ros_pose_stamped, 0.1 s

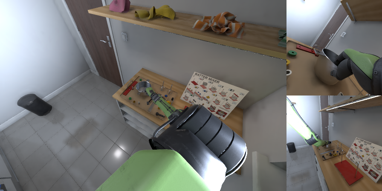R 545 -475 71, 46 -15 -88, 83 -28 48, 0, tips 15 42 123, 23 55 125, 7 54 126, -10 40 63. Base. Head -41 53. Camera 107 -49 834, 46 -40 -80, -65 -76 0
pose: {position: {x: 0.5449, y: -0.4750, z: 0.0711}, orientation: {x: 0.786, y: 0.566, z: 0.146, w: 0.202}}
gripper: {position: 0.0000}
thumb: {thumb_x: 0.0155, thumb_y: 0.0425, thumb_z: 0.1232}
index: {index_x: 0.0233, index_y: 0.0549, index_z: 0.1247}
middle: {middle_x: 0.0069, middle_y: 0.0541, middle_z: 0.1262}
ring: {ring_x: -0.0099, ring_y: 0.0401, ring_z: 0.0633}
base: {forward: 0.0000, left: 0.0000, turn_left: 0.000}
head: {pan: -0.713, tilt: 0.919}

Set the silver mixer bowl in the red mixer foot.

pose: {position: {x: 0.5449, y: -0.4752, z: 0.0819}, orientation: {x: 0.786, y: 0.566, z: 0.147, w: 0.203}}
gripper: {position: 0.0006}
thumb: {thumb_x: 0.0215, thumb_y: 0.0819, thumb_z: 0.0965}
index: {index_x: 0.0183, index_y: 0.0329, index_z: 0.1137}
middle: {middle_x: 0.0037, middle_y: 0.0281, middle_z: 0.1092}
ring: {ring_x: -0.0099, ring_y: 0.0401, ring_z: 0.0609}
head: {pan: -0.711, tilt: 0.919}
